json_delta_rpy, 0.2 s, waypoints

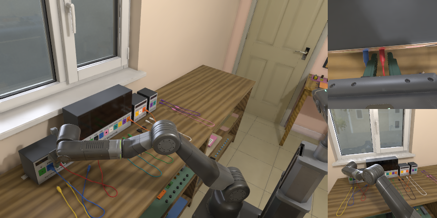R 730 403 72, 42 0 -91, 0 -100 0, 21. Base. Camera 7 811 851, 42 -74 -52, -83 -55 11

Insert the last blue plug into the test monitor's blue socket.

{"arm": {"position": {"x": -3.3, "y": -1.4, "z": 5.5}, "rotation": {"roll": 0.0, "pitch": 0.1, "yaw": 0.0}}, "base": {"forward": -0.1, "left": 0.0, "turn_left": 0.0}}
